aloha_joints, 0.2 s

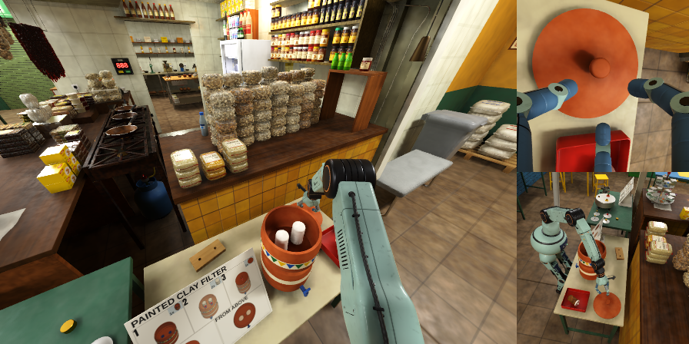R joints 29 54 80 -2 14 77, 593 -358 163, 36 -26 -89, -28 -95 16, 60, tips 0 -38 146, 33 19 146, -32 19 147. Torso joints 300. Base. Camera 52 176 889, 76 -31 -58, -38 -92 0
[0.509, 0.943, 1.398, -0.027, 0.245, 1.351, 0.42, 0.000, -0.038, 0.146, 0.033, 0.019, 0.146, -0.032, 0.019, 0.147, 0.300, 0.000, 0.000, 0.000]

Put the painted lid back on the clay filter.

[0.511, 1.061, 1.259, -0.021, 0.291, 1.236, 0.42, 0.000, -0.038, 0.147, 0.032, 0.018, 0.146, -0.032, 0.019, 0.147, 0.300, 0.000, 0.000, 0.000]
